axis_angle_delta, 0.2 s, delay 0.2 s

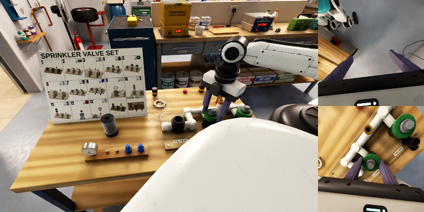R 220 -507 80, 0 -1 -100, -98 19 0, 57. L 346 440 338, 0 0 -100, 0 100 0, 128. Base. Head -50 42. Camera 124 -64 487, 48 -57 -67, -77 -64 0

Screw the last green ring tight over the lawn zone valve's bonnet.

right position: 0.0 0.0 0.0; rotation: 0.01 -0.01 -1.00 52.6; gripper: 4.7
left position: 0.0 0.0 0.0
base: 0.0 0.0 0.0
head: 0.1 0.0
